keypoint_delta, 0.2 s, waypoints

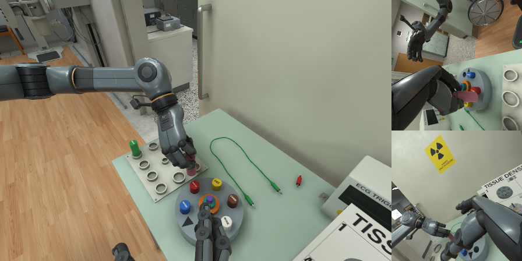R -42 274 100, -29 29 91, 94 -11 33, 96, tips 17 -13 122, 29 106 123, 6 107 125, -18 107 121. L -27 396 333, 49 87 1, 1 -2 100, 18, tips 16 -29 123, 25 -63 125, 6 -64 125, -13 -42 57. Base. Camera 554, -1 67 74, 100 2 0

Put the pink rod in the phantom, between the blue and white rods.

R500500500 L516502402502499484502498513t505464484i498521492m500517492r500501501 B500500500
